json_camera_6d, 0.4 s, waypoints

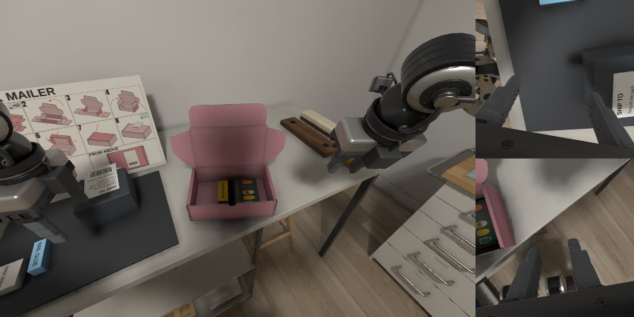R 213 16 379, 0 50 87, 100 0 1, 32. L -326 111 366, 0 76 64, -17 -63 75, 77. Base. Head 0 40. Camera 1227, 0 -77 -64
{"right": {"position": [0.213, 0.016, 0.379], "rotation": [-0.006, -0.867, 0.498, 1.000, -0.003, 0.007], "gripper": 0.032}, "left": {"position": [-0.326, 0.111, 0.366], "rotation": [-0.985, 0.114, -0.127, -0.171, -0.634, 0.754], "gripper": 0.077}, "base": [0.000, 0.000, 0.000], "head": [-0.007, 0.695]}

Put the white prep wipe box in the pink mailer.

{"right": {"position": [0.213, 0.017, 0.379], "rotation": [-0.006, -0.867, 0.498, 1.000, -0.004, 0.006], "gripper": 0.032}, "left": {"position": [-0.446, 0.165, 0.330], "rotation": [-0.882, 0.303, -0.360, -0.470, -0.568, 0.676], "gripper": 0.077}, "base": [0.000, 0.000, 0.000], "head": [-0.006, 0.695]}
